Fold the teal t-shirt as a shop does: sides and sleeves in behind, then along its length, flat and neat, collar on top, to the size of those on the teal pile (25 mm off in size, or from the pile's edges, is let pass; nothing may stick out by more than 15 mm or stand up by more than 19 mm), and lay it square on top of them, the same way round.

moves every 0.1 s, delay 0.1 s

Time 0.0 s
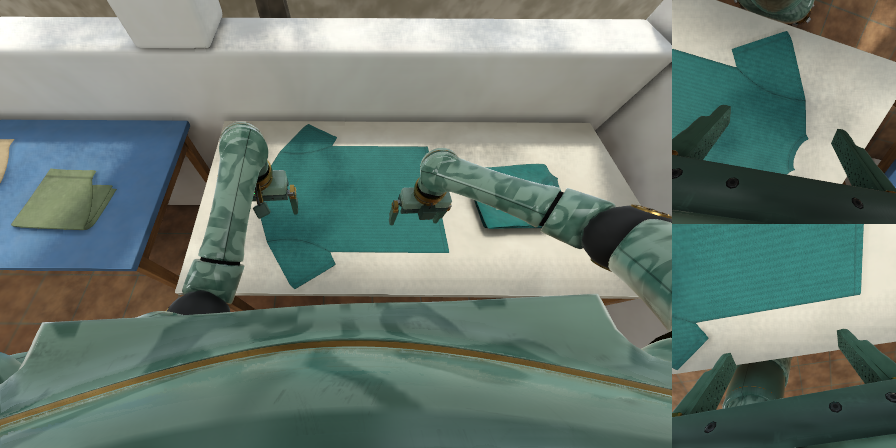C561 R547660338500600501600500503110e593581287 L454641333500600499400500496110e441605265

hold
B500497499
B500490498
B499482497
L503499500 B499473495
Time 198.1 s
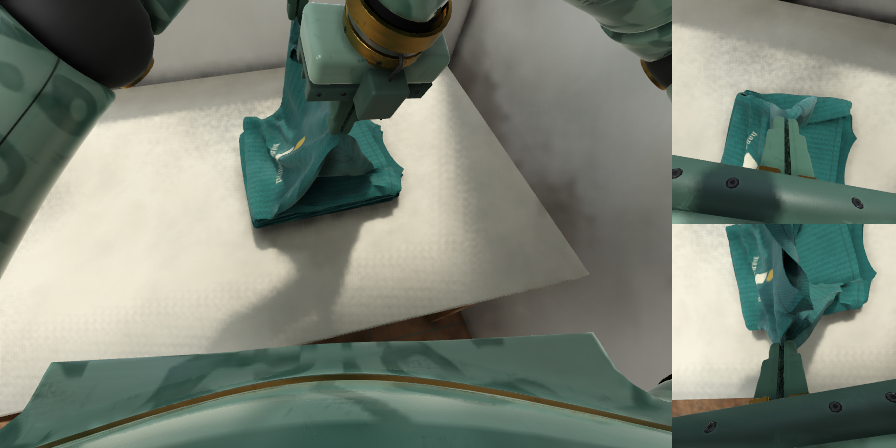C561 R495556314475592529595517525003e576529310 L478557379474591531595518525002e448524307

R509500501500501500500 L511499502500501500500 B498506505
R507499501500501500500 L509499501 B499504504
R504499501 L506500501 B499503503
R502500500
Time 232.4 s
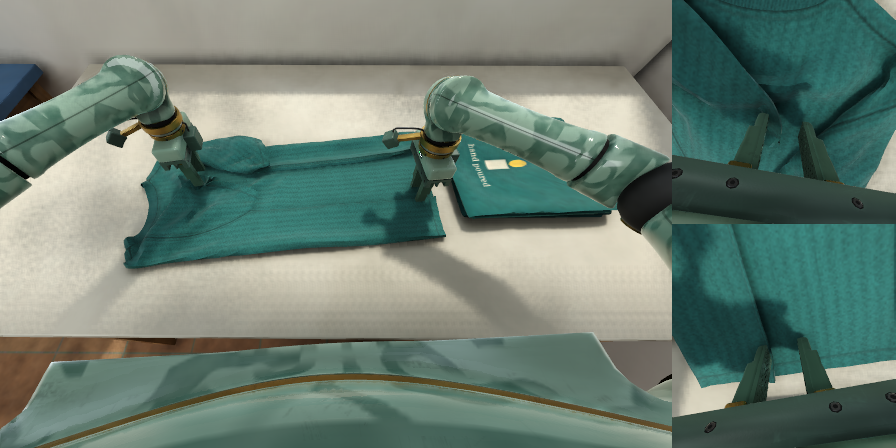C561 R540623337500600494491506599030e595567293 L416623346501600494484506599034e383559285

R499499509505500501500e499505498 L499498506504502501500
R499497508 L500496505504502500500
R500495507502500500500 L501492505503502500500
R500490507 L501488505502502500500
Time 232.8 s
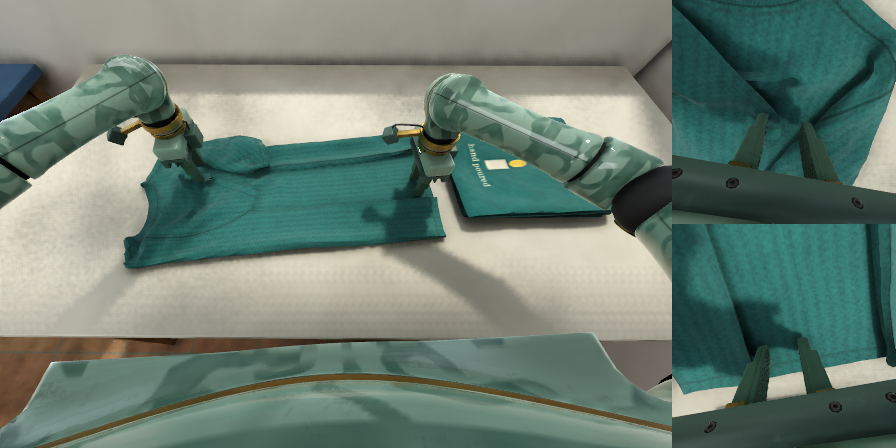C561 R540623341500600500491500600030e594568292 L416622349500600500487500599034e382559285

R500487507501500500500 L502485504501502500503
R500486508501500500500 L502483504502502500500
R500486508501500500503 L503483505502502500500
R500489507501500500500 L503487505501502501500
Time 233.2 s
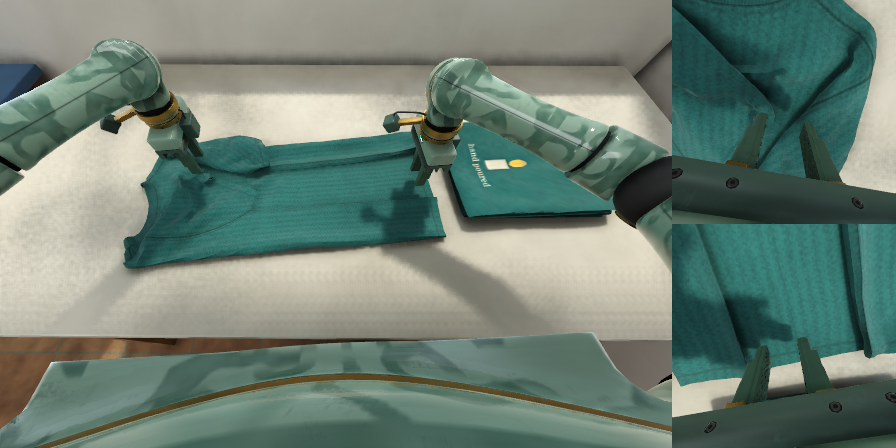C561 R540618344500600502491498600030e593565294 L416616351500600503490497599037e382557286

R500492508502500500500 L503491506502503501500
R500496510 L503496509503503500500
R500498511502499500500 L504498512503503500500
R500498513502499500500 L505500515503504500500
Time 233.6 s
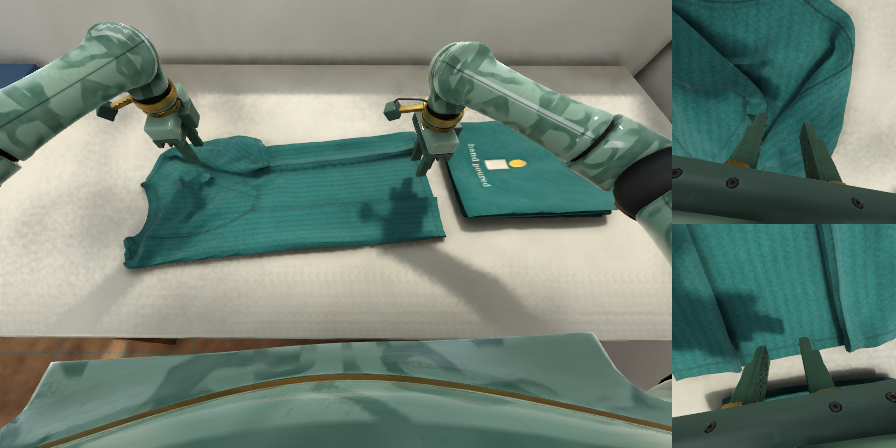C561 R540614348500600504491496600033e592563296 L418612354499600506494494600037e383555288

R500499514502499501500 L506499518504504500500
R499499515502499501500 L507499520504504500500
R500499515503500500500 L507499522504504500500
R500499516503500500500 L507499523504504500500
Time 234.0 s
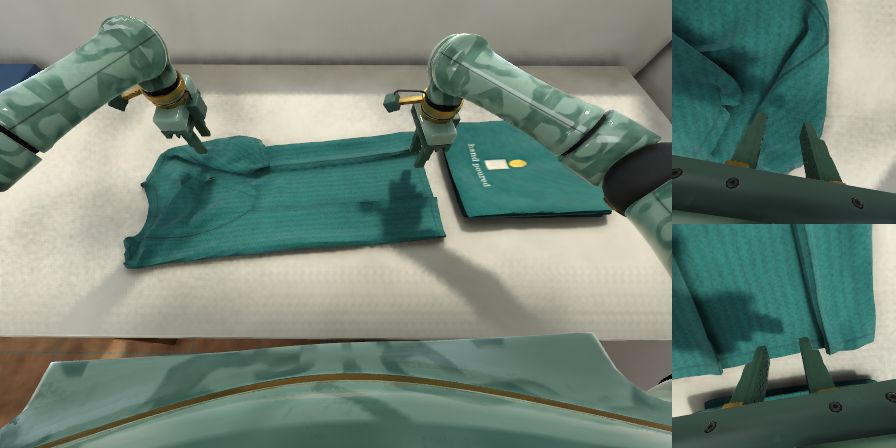C561 R540614355499600506489493599033e589564298 L420612362500599511500489599037e388556291

R500499515502499500500 L508499523504504500500
R500499514502499500500 L507499522504504500500
R500499513 L507498520504504500500
R500499512503500500500 L506498518505504500500
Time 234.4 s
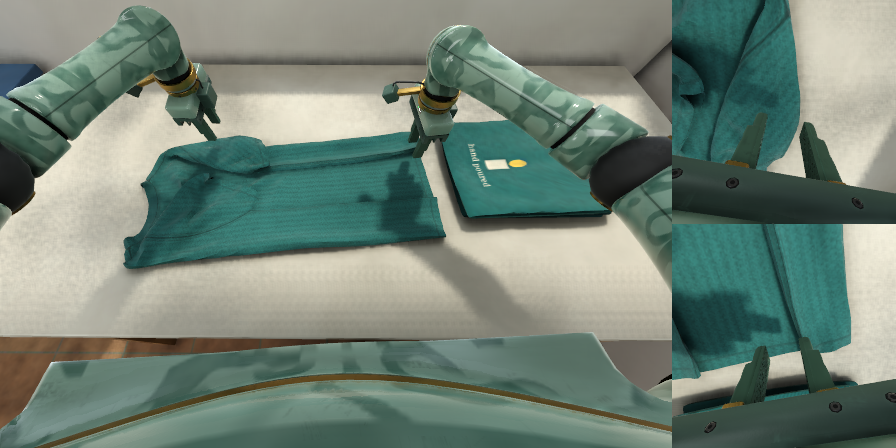C561 R540614362499600510488490599033e585563300 L424612373502599517507483598037e398556297

R500499510503499501500 L505499516505503500500
R500499507502499501500 L504499511504503500500
R500499504502500500500 L503499507504504500500
L500499503
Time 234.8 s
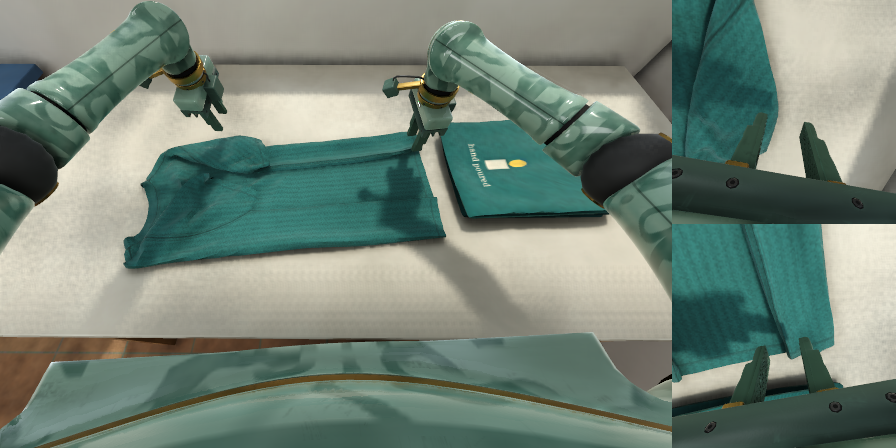C561 R540614366498599512488487598033e584563301 L426612379503598522511478597037e401556299

R500499500
hold
hold
R500501500 L500501499499499500500
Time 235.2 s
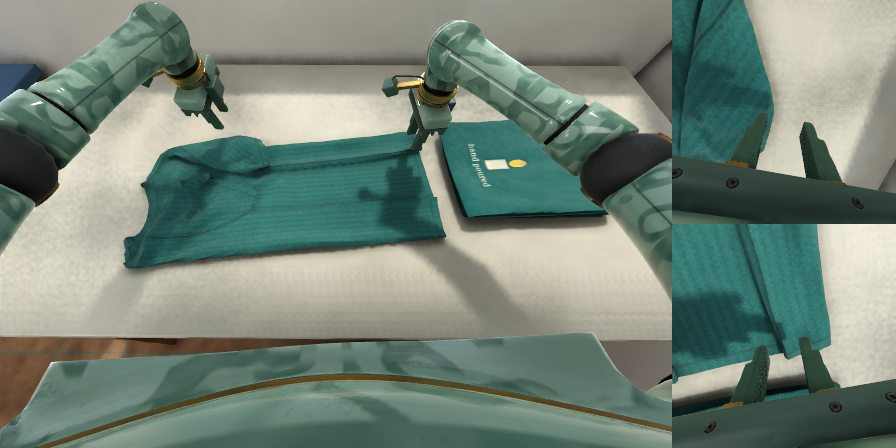C561 R540614367498599514488486598033e584563301 L426612380503597524513476596037e401556299

R501503500499500500500 L500503498
R502505500 L499506498499499500500
R502507500499500500500 L499509497498499500500
R502508500 L499510497498499500500
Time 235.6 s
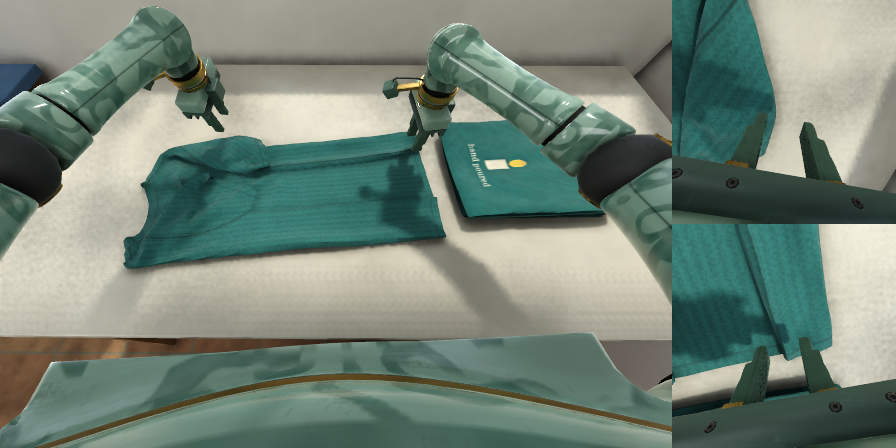C561 R540616367498599513488487598033e583564301 L426614380503597522512478597037e402557299

R502509500499499500500 L499511497498499501500
R502508501 L499511498498499501500
R501507501499500499500 L499510499
R501507500 L500510499499499500500
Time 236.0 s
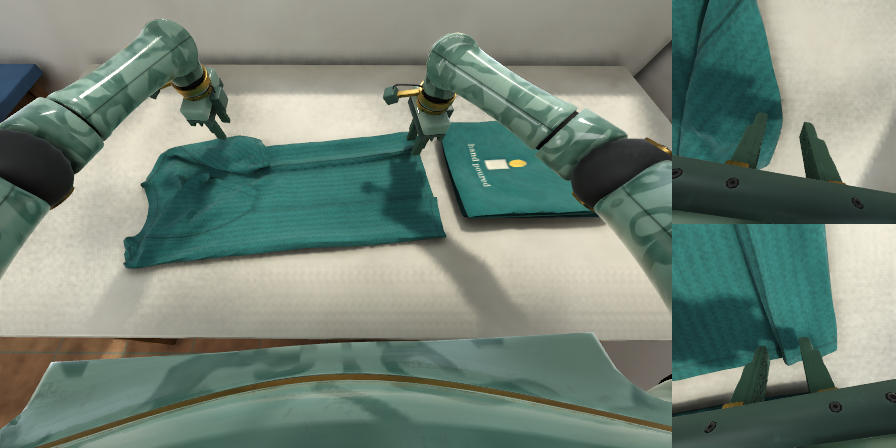C561 R541620367498599511487489599033e582565300 L425619379502598519511481598037e404558299

R500506499499500500500 L500510499
R500506499498500500500 L500509499499500500500
R500506500 L500509499498500500500
R500504500499500500500 L500507500498500500500
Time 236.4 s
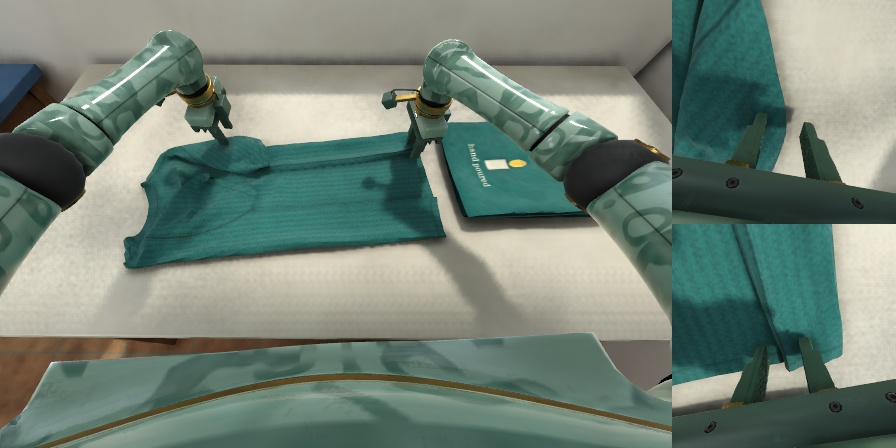C561 R541623368499600509487491599033e580566301 L425623379502598517510483598037e406560299

R500502499498500500500 L500504500
R500500499499500500500
L500501499
L500500499
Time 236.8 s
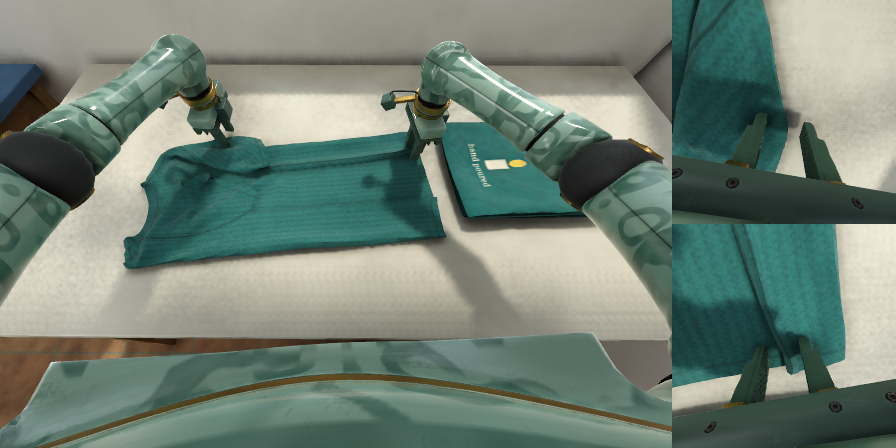C561 R541624367499600507487493599033e579566301 L425625379502599516510484598037e409560300

hold
R500500500500500500497 L500499500499500500500
L500500500496500500500
R500499501500500500497 L500501500493500501494
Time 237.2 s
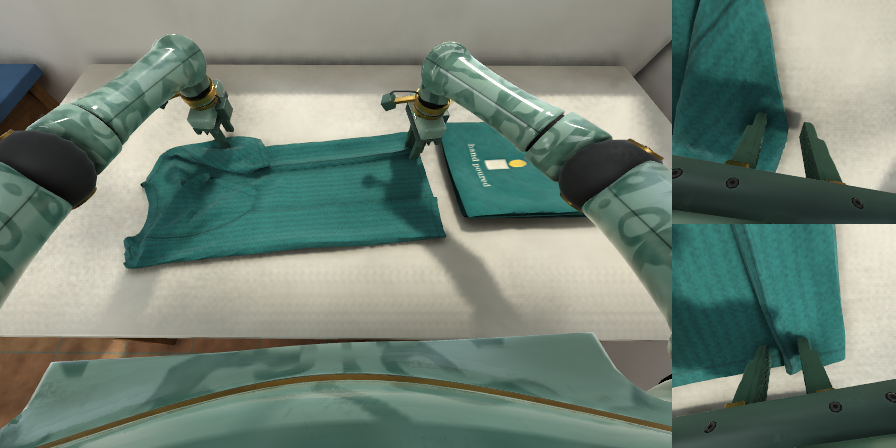C561 R541624368499600507487493599030e579566301 L425625379502599515510485598037e409560300

L500501500492500501500
R500499501500500500496 L500500499493500501496
R499499502 L500499497496500501500
R499498502500500500496 L499499496498500501495
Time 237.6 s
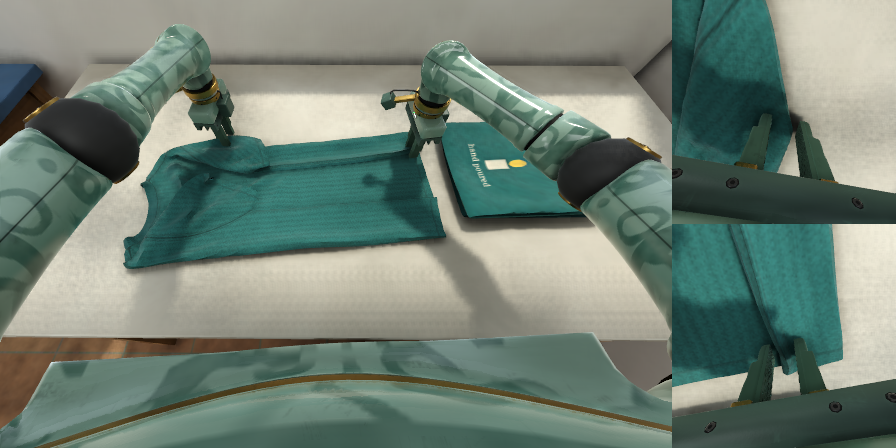C561 R541624368499600507487493599023e578566302 L425626379501600504510496599027e424554306

R499498502 L498501495498500501500
R500499502500500500496 L499500495497500501494
R500500501 L500500496e502500500
R500500501501500500496 L500499497499500500496e496502499
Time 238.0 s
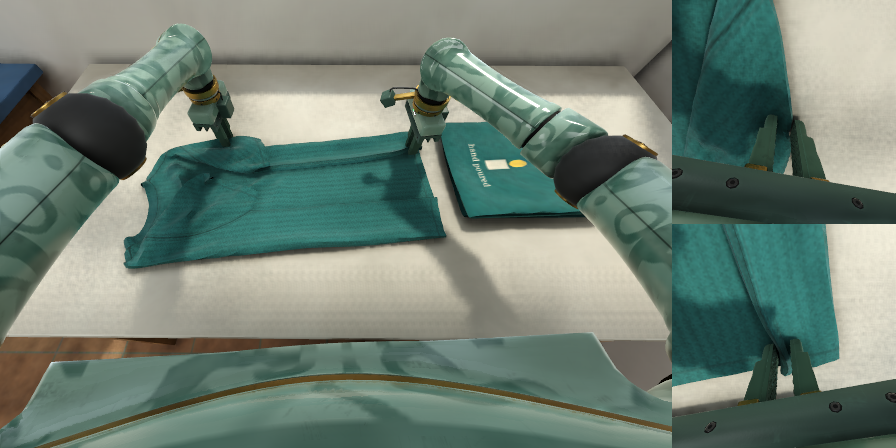C561 R541623369499600507487493599015e577566302 L425626377500600500510500599017e427553306

R499499502 L499500498e492504498
R499499502500500500497 L500500497500500500495e488506497
R500500502 L500500497e485507496
R500499502500500500497 L500499497e486506496
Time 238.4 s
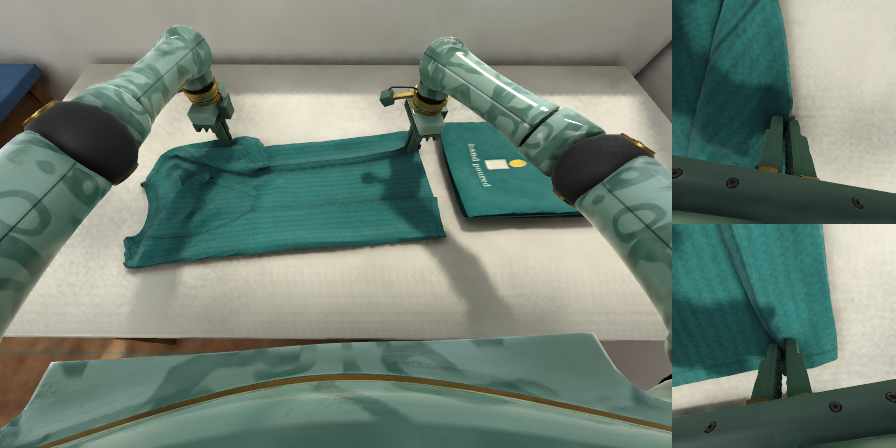C561 R541623370499600507487493599007e576566303 L425626376499600500510500599005e424555305

L500500497e491505497
R500499500500500500505 L500499498e496502498
hold
R500499500500500500495 L500499499500500500495
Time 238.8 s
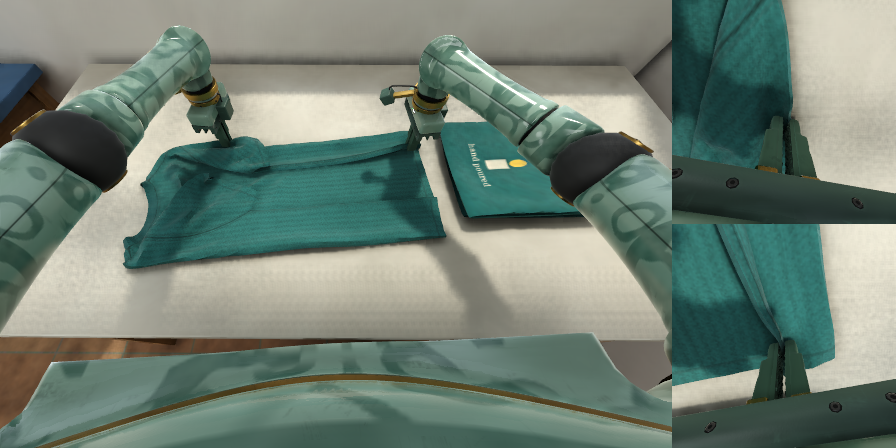C561 R541623371499600507487493599005e576565303 L425626375500600500510500599005e420557304

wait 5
R500500500
hold
hold
hold
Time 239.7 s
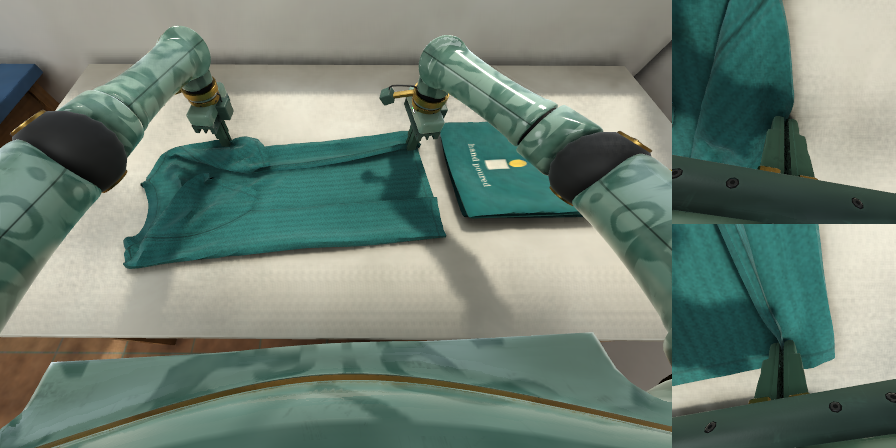C561 R541623371499600507487493599002e575565303 L425626375500600500510500599003e420557304

R500499499501500500500 L500498499501500499500
R500498499502500500500 L499495499502501499500
R500498499503500500500 L498492499
R500497498 L499489498501501500500
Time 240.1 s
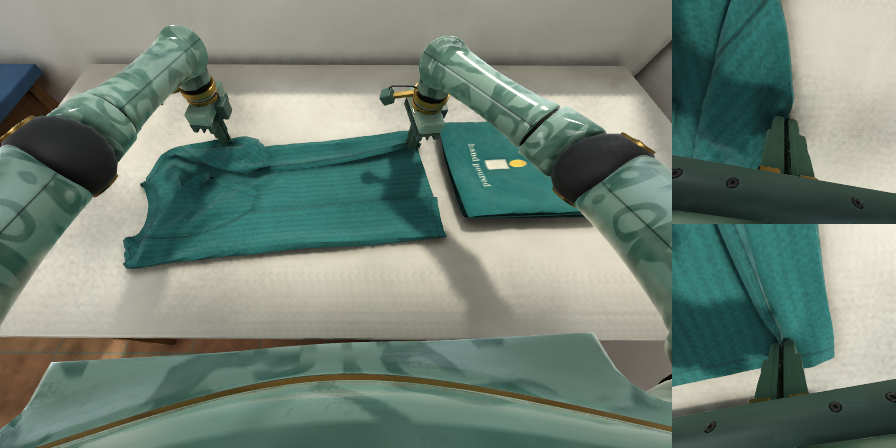C561 R541623371499600509487491599002e576565303 L425625375500600502511498599003e416558303

R501497497502500501500 L499486497502501500500
R500497497502500501500 L498486497502501500500
R499497497502500500500 L497486497501501500500
R500497498503500500500 L498486497501501499500
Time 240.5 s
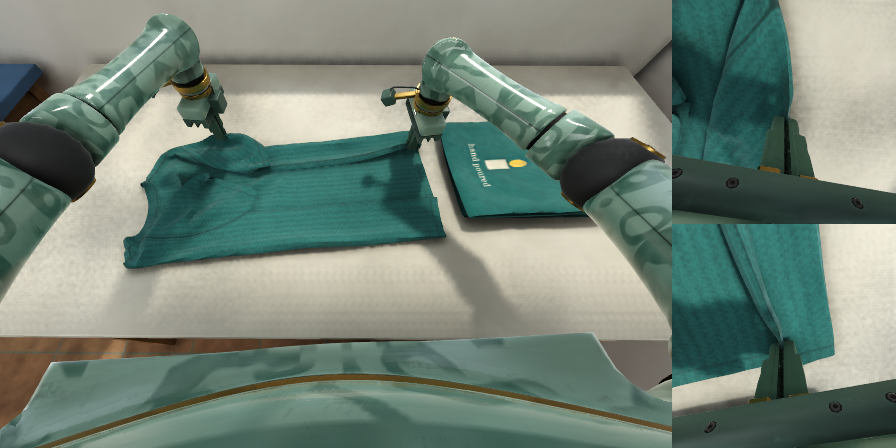C561 R541622370498599512487488598002e579566301 L424619374500600504513496599003e410558301

R501498497503500501500 L498487495502503499500
R500498496503501501500 L497488493503505499500
R500498496503501500500 L496487491503506499500
R500498496503500500500 L496486489502505500500
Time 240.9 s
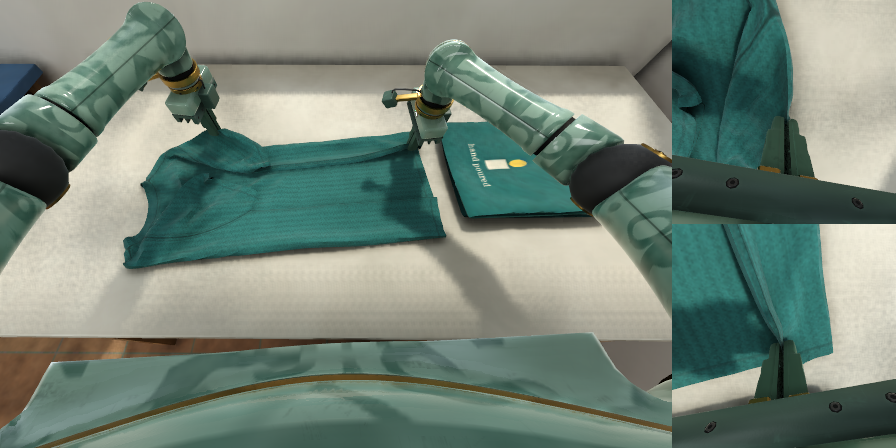C561 R541621369498599517488483598002e582567300 L423614372502600508518492598003e403558299

R501498495503500501500 L496486486502505500500
R501498495503500501500 L495486484502505499500
R500498495503500500500 L495487482502505499500
R500498494503501500500 L495488482502506499500
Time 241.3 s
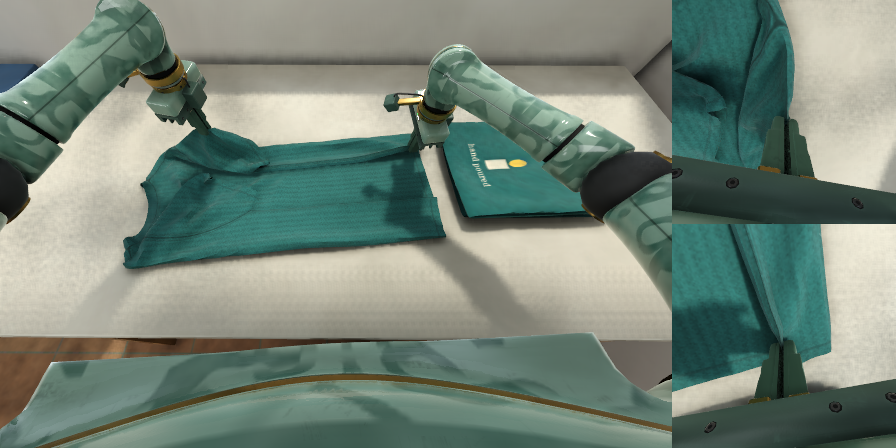C561 R541620367497598522488478597002e587568297 L420607365503599512526488596003e391558292

R501499494503501501500 L495489482502506499500
R501499494503500501500 L495491482502505499500
R501498495503500500500 L495493483502505499500
R500499495503500500500 L495496483502505499500
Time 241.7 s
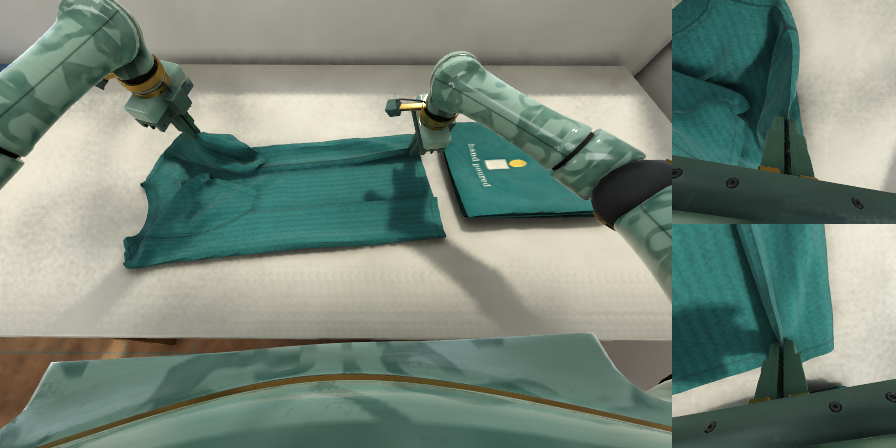C561 R541620365497597526489474596002e589568295 L418603358505599515533484593003e384558287

R500500494503500500500 L495499483502506499500
R501499494503501500500 L495500484503507499500
R501499493503501501500 L495502483503507498500
R501500493504500501500 L495503483503506498500
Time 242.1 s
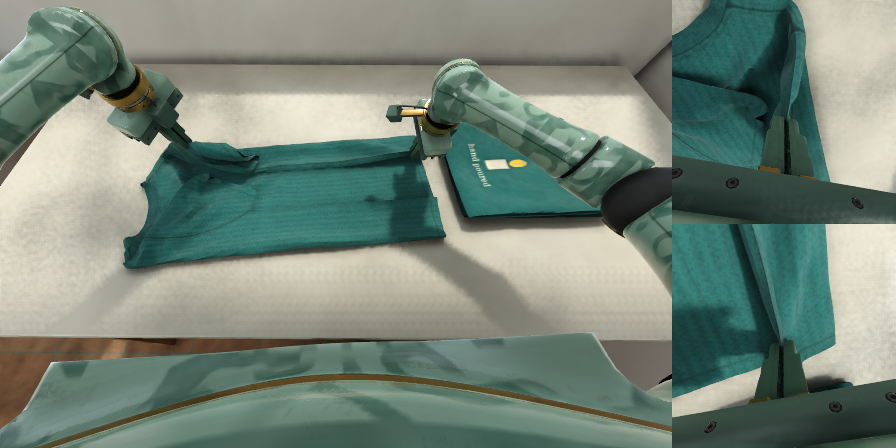C561 R541620362497595531490469595002e593569292 L416603350509598519542479588003e375558278

R501501493504500500500 L496504482502506499500
R501500494504501500500 L496506482502506499500
R501500494503501501500 L496506483503506498500
R501501493503500501500 L496506484503507498500
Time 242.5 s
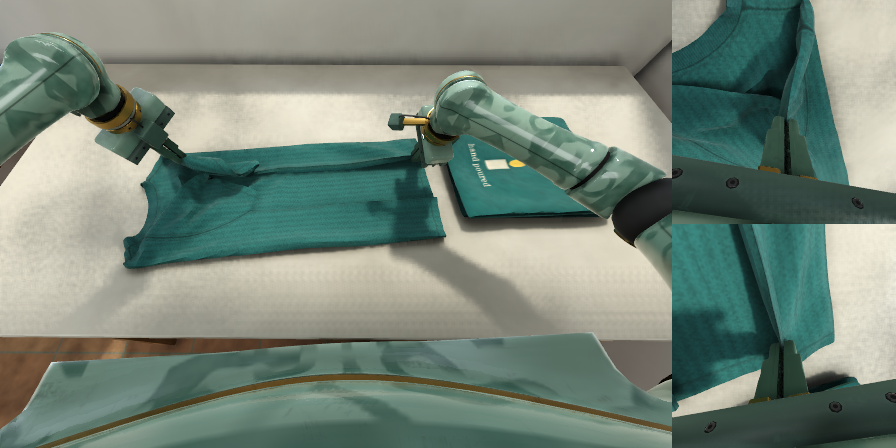C561 R542620359496593536491464593002e596571289 L414605342513597522550475583003e369559269

R501500494504500500500 L496506485503507499500
R501500494504500500500 L497506486503506499500
R500501495503500500500 L497507487502505498500
R500501495502500500500 L497508488501504498500
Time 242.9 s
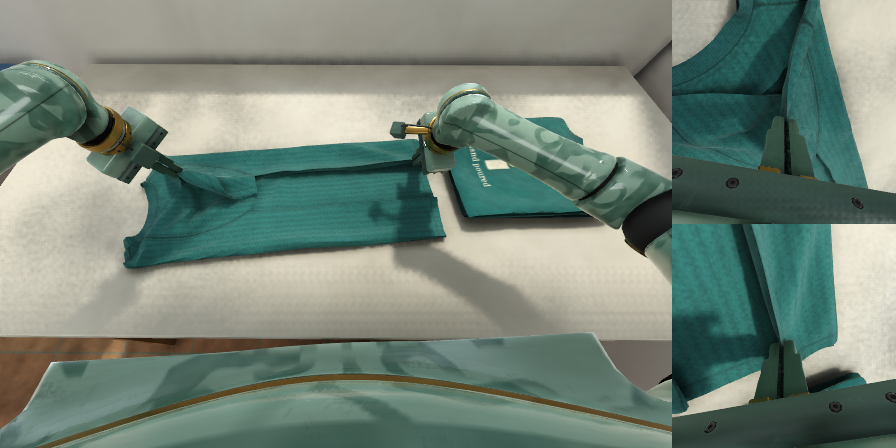C561 R542621357496591541491459591002e598571287 L412608337517596524556471577003e366559263

R501501495502500501500 L497509488501504499500
R501501495503500501500 L497511488501504499500
R501501495 L497511488501504499500
R500501495502500500500 L497511489502504499500
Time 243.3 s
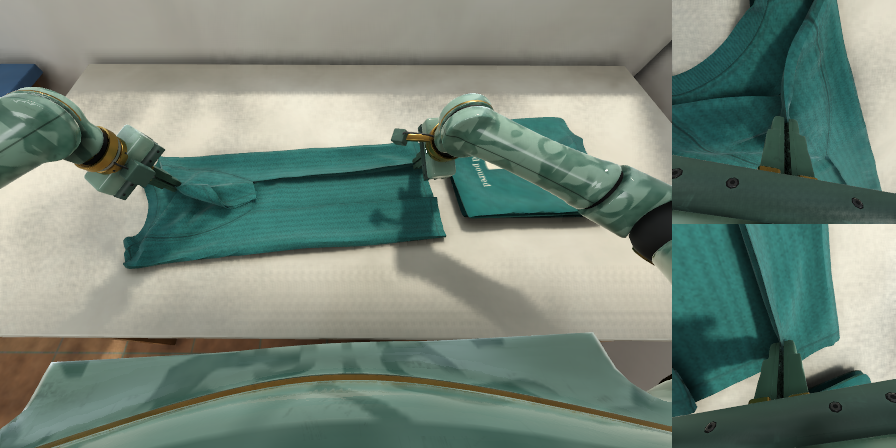C561 R542621355495590544492456589002e600572284 L411613332520595525560468573003e363559257

R500501495502500500500 L498511490502504498500
R501501496503500500500 L498511490502504498500
R501501497503500500500 L498509491501504499500
R500501497502500500500 L499508493501504499500
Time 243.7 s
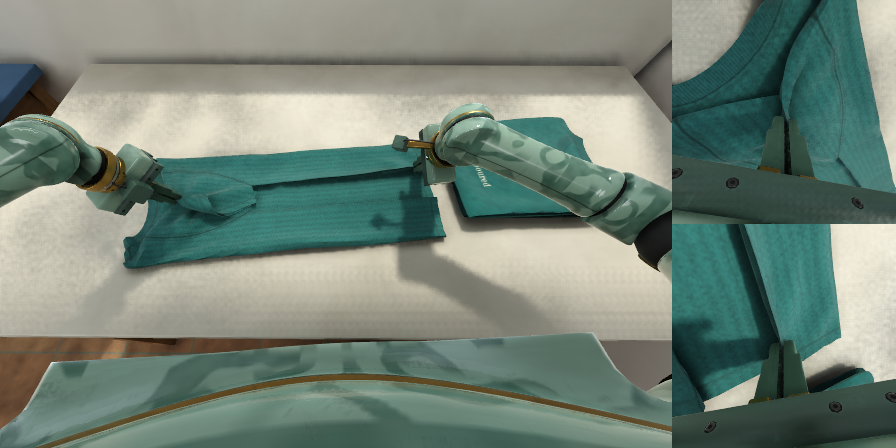C561 R543622353495588547492453588002e602573282 L410618327524594526563465569003e361558251

R500501498502500500500 L499506495501503499500
R500500499502500500500 L499503497502503499500
L500501498
L500500499500501500500
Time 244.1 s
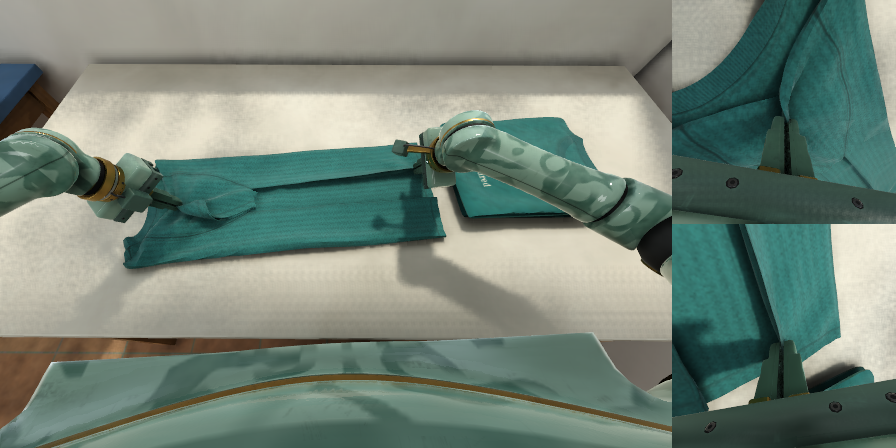C561 R542622353496587549492450586002e602573281 L409620326527593527566462565003e360557249

hold
hold
hold
hold
R500499498496500500510 L502499501500500501512
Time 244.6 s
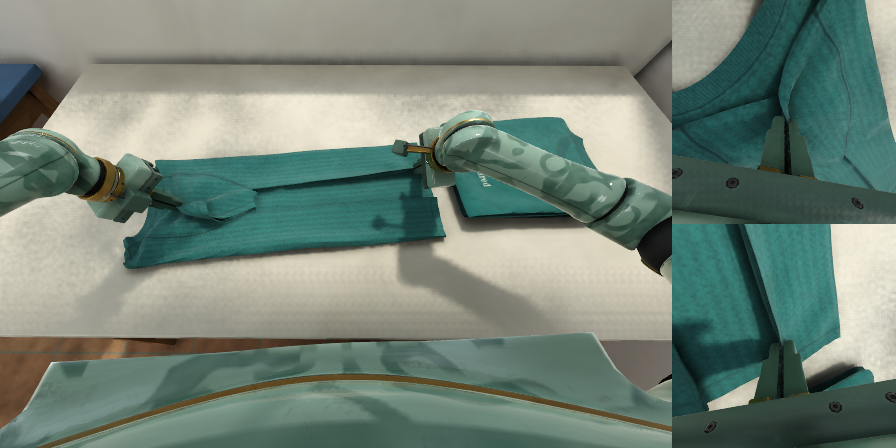C561 R543622353496587549492450586002e602573281 L409620326527593526566463565003e360557249

R500499497491500499518 L503499502499500501527
R501499497489500499500 L504498503498500501500
R501499497489500499503 L504497504498500502514
R501499496489500499500 L505497505497500504500
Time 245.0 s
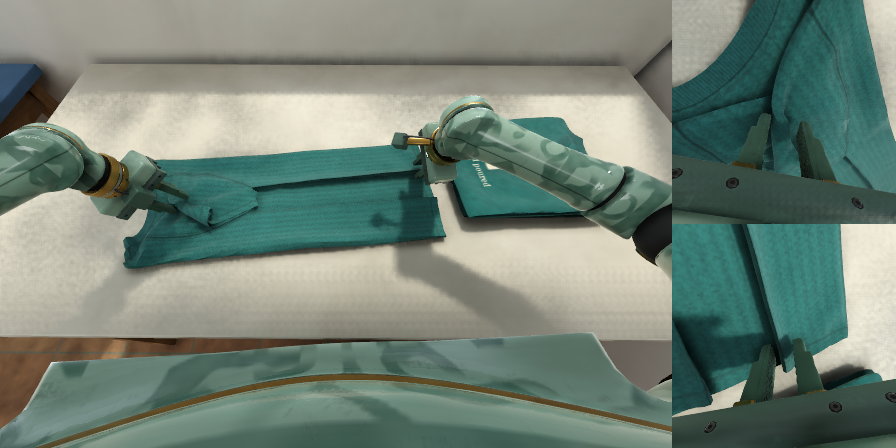C561 R543622351496593536491464593023e600571285 L411619327525594524567466565044e362559252

R501500495489500499503 L505497505495499505513
R501500494489500499500 L505496506494498505500
R501500494489500498504 L505495506495498505513
R500500494490500498500 L506495505495498505500
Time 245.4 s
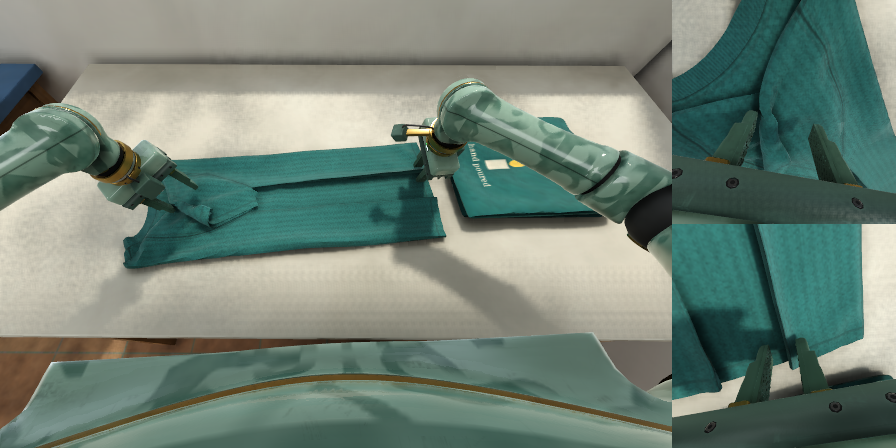C561 R543622349498598522491478597031e598570288 L413618329518597518568475569069e364561257

R500501493490500499500 L506497503494498505500
R501500493492500500500 L506499501494498506500
R501500493495500500500 L506501499494496506500
R501500493497500499500 L507503498493495506500
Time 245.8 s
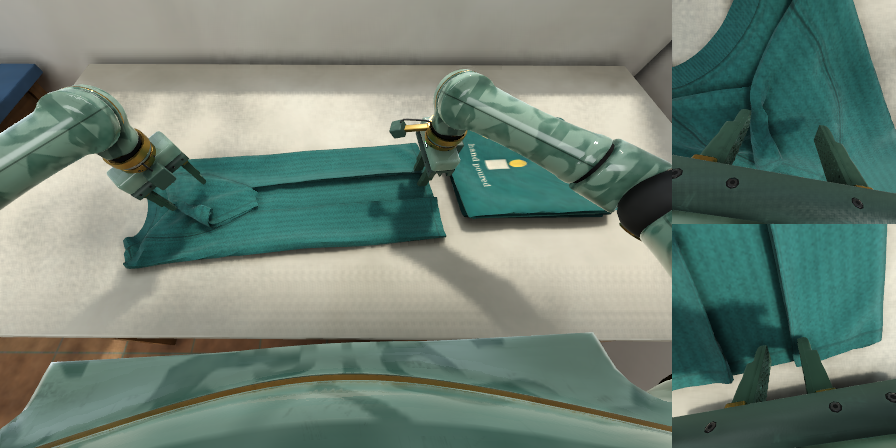C561 R543623346499600508490492599030e596568291 L416617330508599509567488574070e370562267

R501500493497500499500 L507504498493496506497
R500500493497501500500 L506505497493496505500
R501500493497501500500 L505505496493495505500
R501500492496500500500 L504503496493495506500
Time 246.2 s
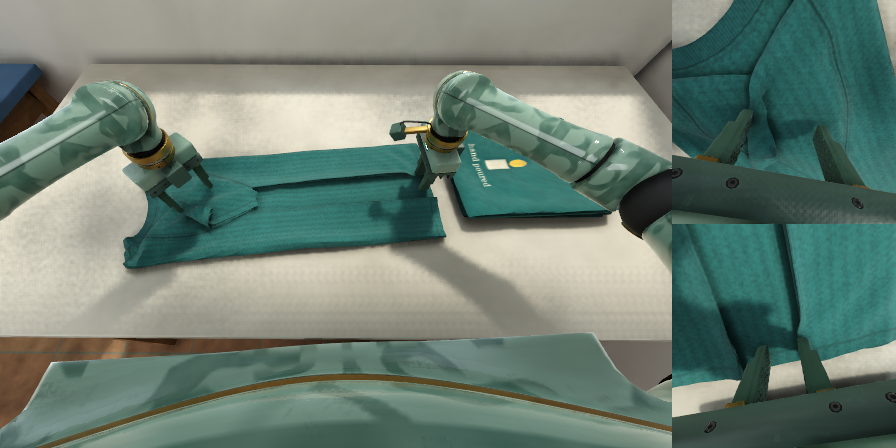C561 R543623343499600504491496600030e596567291 L419620329499600498562502579067e374563274

R501499493497500500500 L502502496493496506500
R501497493499502499500 L501502495495496504500
R501494493500504499503 L500501493498496502496
R501490494501505500500 L499500489499497501500
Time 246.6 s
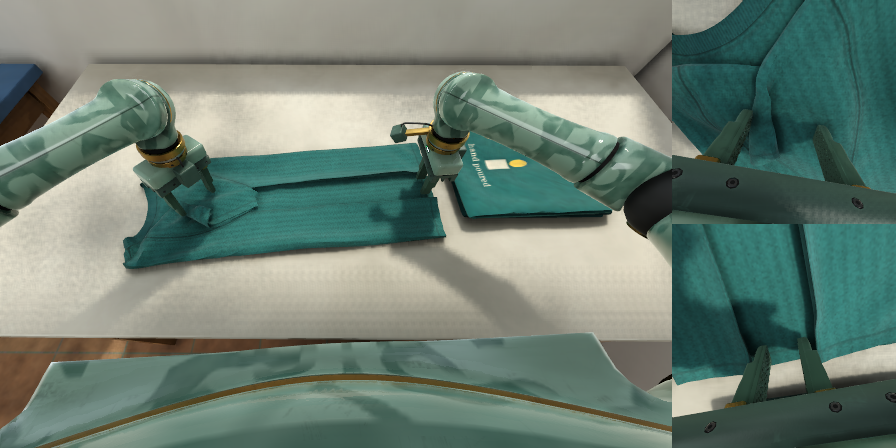C561 R544622341500600501493499600030e597567291 L419621327493599491557512582066e377562277

R501487494501505501503 L498500486498497500500
R501485494501505500500 L498500484498497500500
R501485494501505500500 L498500483499497501497
R501488493501505500500 L499500483499496501500
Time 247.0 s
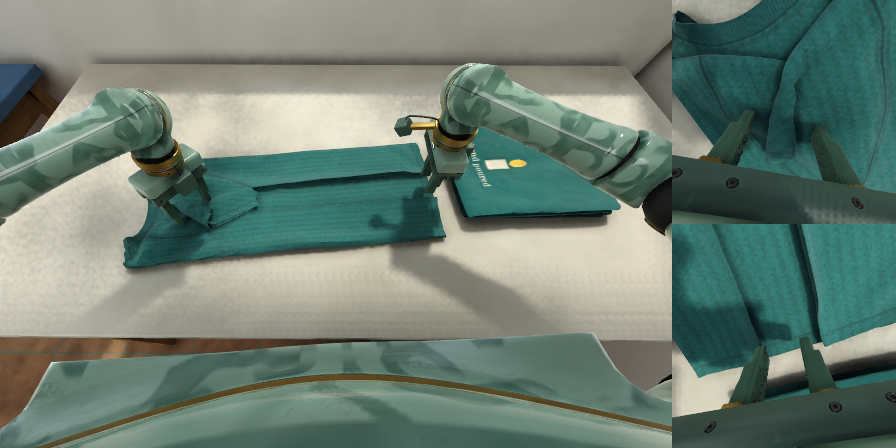C561 R544616338500600503502497600034e600563290 L418621321492599488552514584060e374561274

R501492492501506500500 L499500484498496501500
R501495491500509500503 L498500485
R501497489500513500500 L497500485499498500500
R501497487500514499500 L497501484500497500500
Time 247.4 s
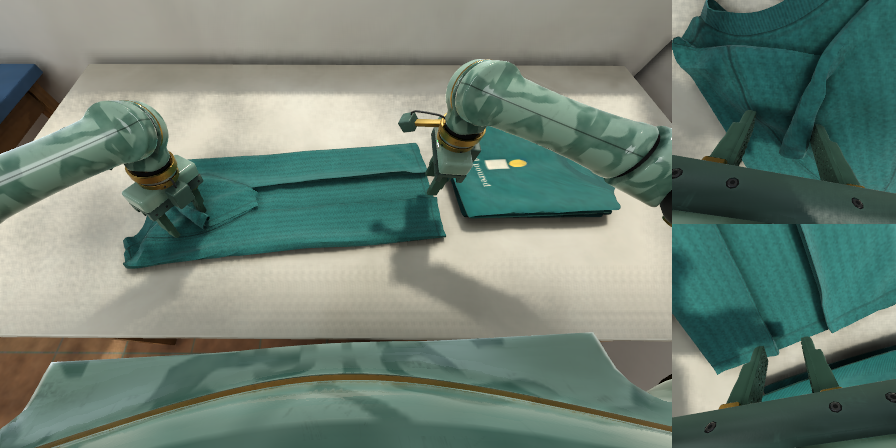C561 R544613335500600504513496599037e602561289 L417621315492599486549516586060e371560272

R501498486500514499500 L498501484500497500497
R500499485501514500500 L498501485
R501498484501514500500 L498500486500498500500
R501498483500514500500 L499500488500497500500
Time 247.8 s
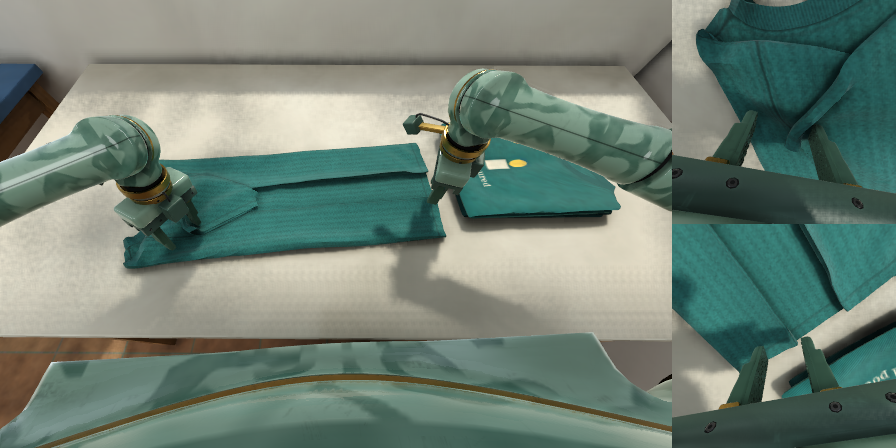C561 R545613327502600505537494593037e606559287 L416621307493599486545515588057e368559266

R501499483500514500503 L499499491
R501499484500515499500 L500496495501500499500
R500498485500515499500 L500491497502501499496
R500498485500514500500 L500485497502502499500
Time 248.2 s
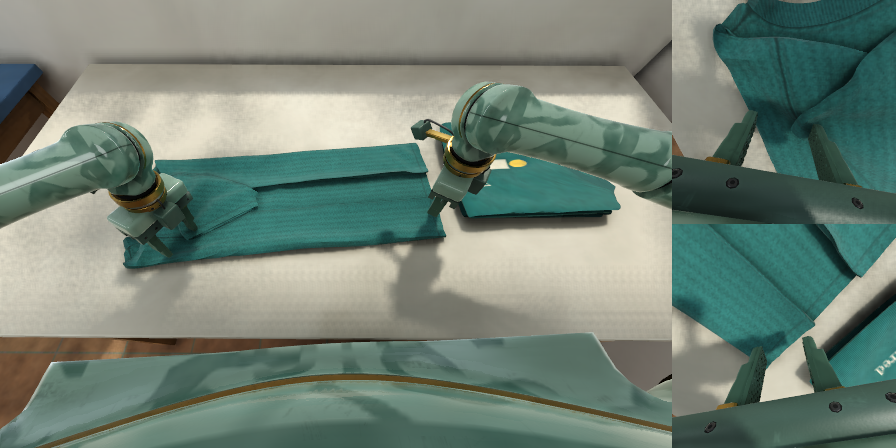C561 R545612321504600505555494584040e608558286 L416620305494599487544514589057e366558264

R501499486500514500500 L500481498502503499496
R501500488500514500500 L501479498502503498500
R501499490500514500500 L501479499503502498500
R501499493501514499500 L500484499503502499500
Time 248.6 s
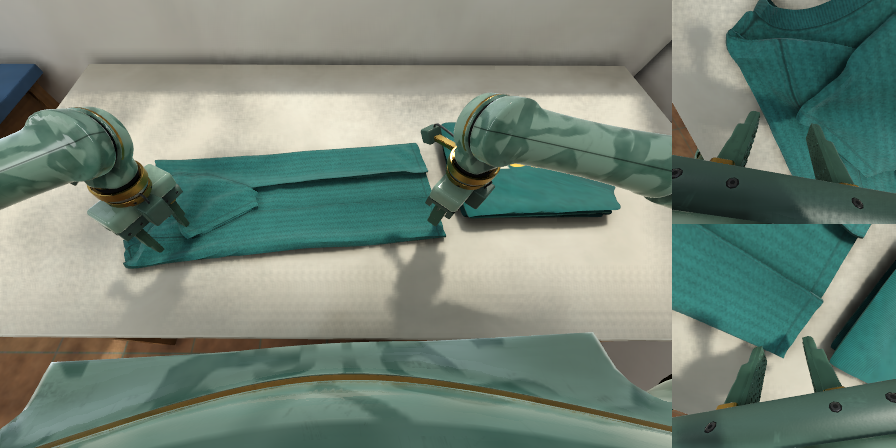C561 R545612315505600504573494568040e609556284 L416611304496600492548509587052e363553262

R501500496501513499500 L501489499502502499500
R500500498500508500500 L501494499
hold
hold
